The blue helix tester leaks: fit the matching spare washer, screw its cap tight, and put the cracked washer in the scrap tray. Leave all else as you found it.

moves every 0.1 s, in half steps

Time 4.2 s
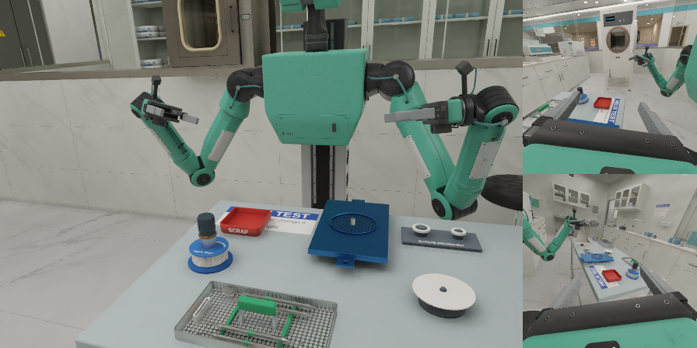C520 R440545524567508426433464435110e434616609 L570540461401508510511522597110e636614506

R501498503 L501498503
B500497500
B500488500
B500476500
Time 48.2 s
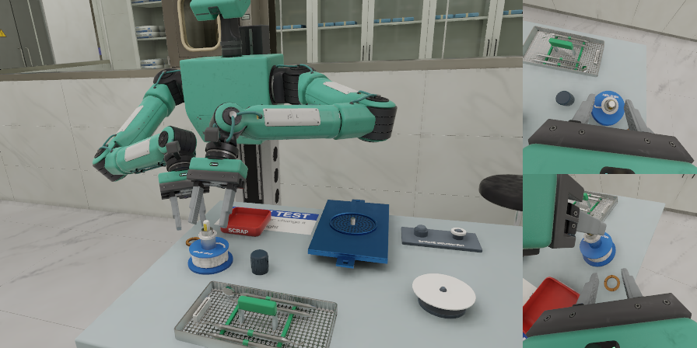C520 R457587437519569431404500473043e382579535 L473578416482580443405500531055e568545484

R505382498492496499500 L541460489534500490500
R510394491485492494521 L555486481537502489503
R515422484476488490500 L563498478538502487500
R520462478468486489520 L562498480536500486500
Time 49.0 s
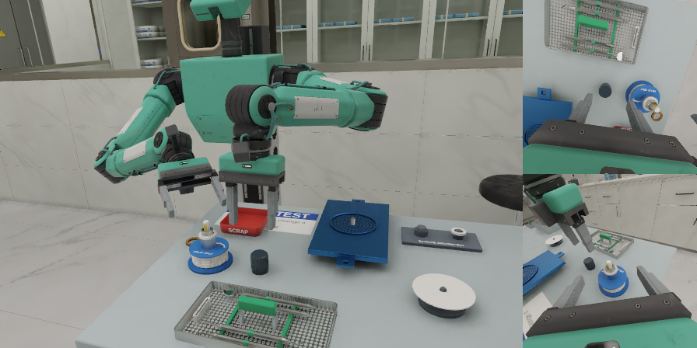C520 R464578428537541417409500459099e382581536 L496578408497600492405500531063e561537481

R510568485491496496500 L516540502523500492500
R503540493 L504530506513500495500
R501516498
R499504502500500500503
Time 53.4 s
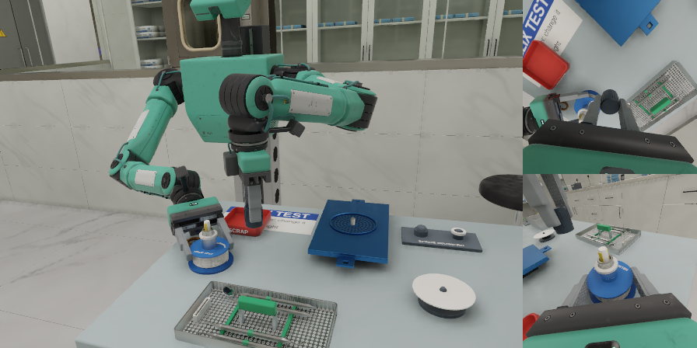C520 R470594417539537416409500458077e393587536 L495571409500600500535500406032e554536479

L460474518501388498500e469492492
L455486521503388499500e468498493
L450492521503386499500
L452496522501388498500
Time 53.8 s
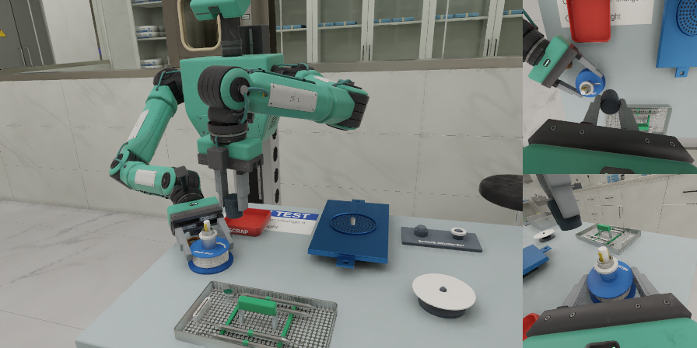C520 R470594417539537416409500458077e393587536 L487568412500600500587500452032e549535478

L452498522501386498500
L453498520501388498500
L456498519503386499500e467506497
L460498518501386498500e469502496
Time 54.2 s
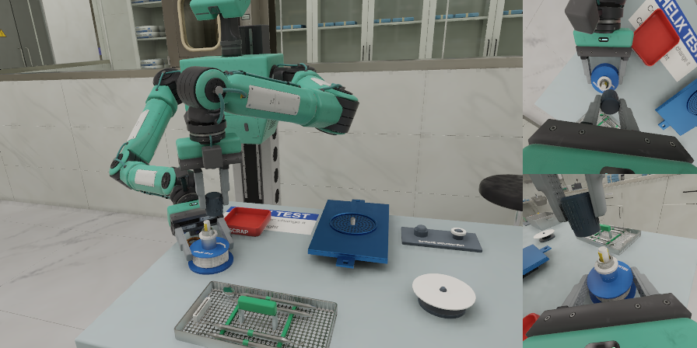C520 R470594417539537416409500458077e393587536 L477568416500600501592500540032e542537477

L468502515501388498500e475508498
L476506512501388498500e478514500
L489508506501386498500e486510498
L496504505501394498500e489512500
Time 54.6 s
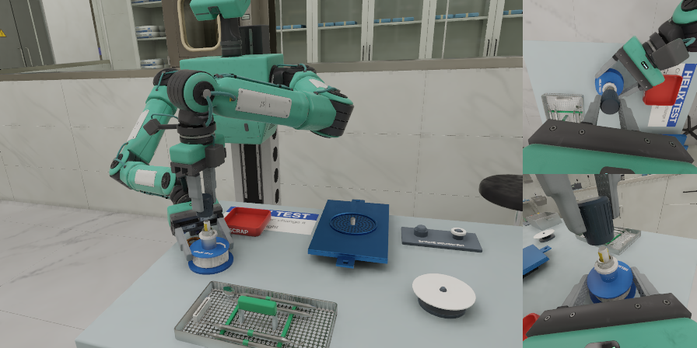C520 R470594417539537416409500458077e393587536 L472570417500600500534500594032e539538477

L501502503501432498500
L499498502
R498498504 L498500504500496500500
hold
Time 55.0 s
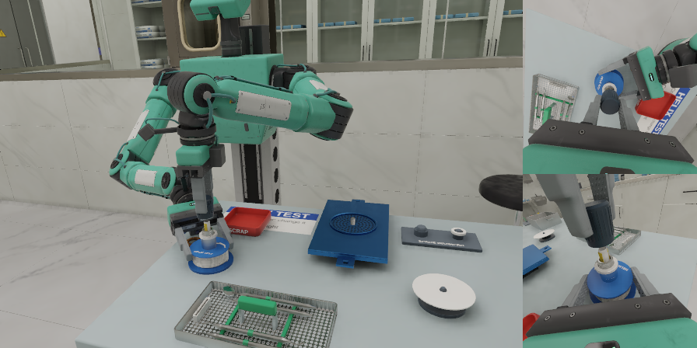C520 R470594417539537416409500458077e393587536 L472571417500600500514500599032e539540477

hold
L499496502
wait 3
L501508503498500499500
L501518503
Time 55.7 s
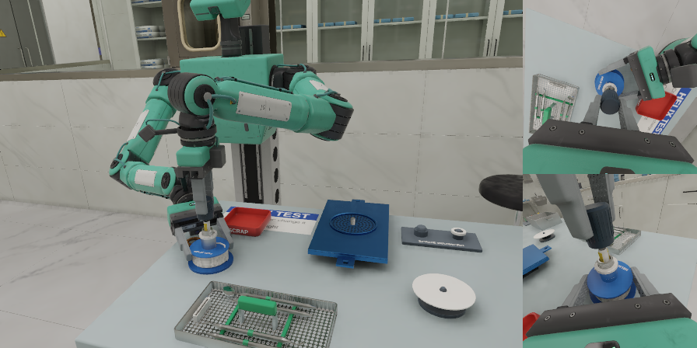C520 R470594417539537416409500458077e393587536 L473572417500600500515500599032e539540477

L501526503498498499500
L502528501496498498500
L501524503
L501518503
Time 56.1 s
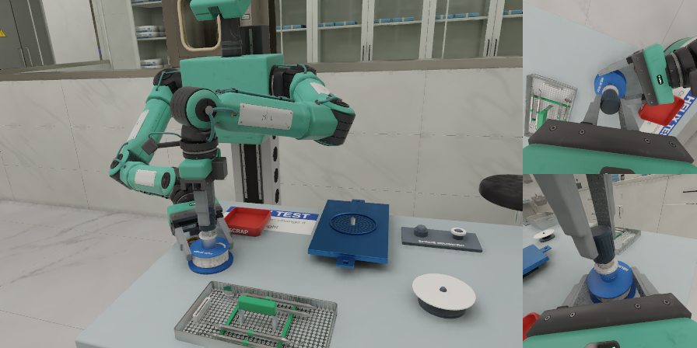C520 R470594417539537416409500458077e392587536 L473577417501600498514502599032e540544478

L499512502
L499510502
L499508502500500500500
hold
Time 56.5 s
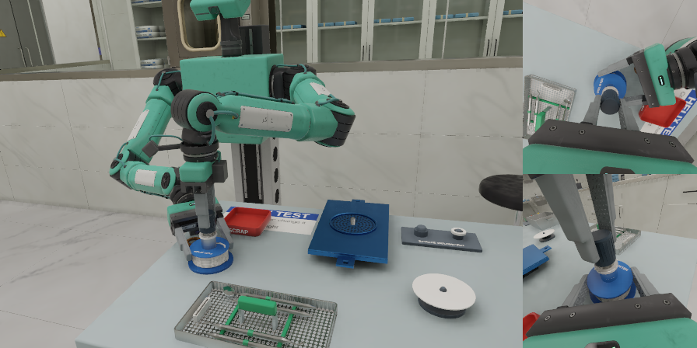C520 R470594417539537416409500458077e393587536 L473578417501600498514502599032e541544478

hold
hold
L501502503
L500504504
hold
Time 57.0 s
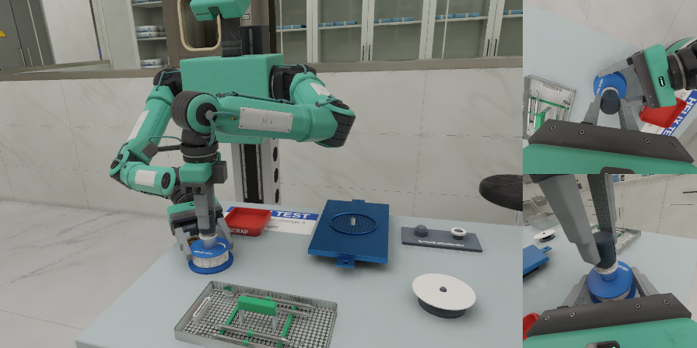C520 R470594417539536416409500458077e393587536 L473579417501600498514502599032e541545478

L501506503
hold
hold
L501506503500516500500
L501504503500536500500
